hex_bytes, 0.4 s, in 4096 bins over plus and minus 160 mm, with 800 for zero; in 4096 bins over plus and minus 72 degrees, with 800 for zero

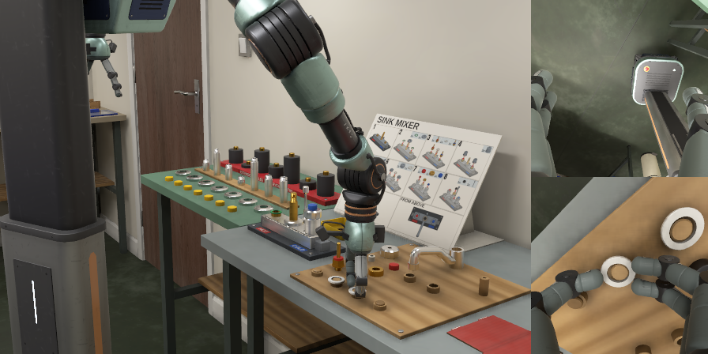R 177 521 1182, 0 100 0, 5 0 100, 25, tips 0 -24 130, 12 19 131, -12 18 131. L -474 209 1869, 0 100 0, 87 0 -50, 126, tips 0 75 145, 12 -74 147, -12 -74 147. Base. Camera 531, 0 24 97, 100 0 0

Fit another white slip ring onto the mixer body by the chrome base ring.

80B8217718007FA7EBEB88008457E78007C17F08007D87F6800800800800800800000800800800800800800800800800800800800
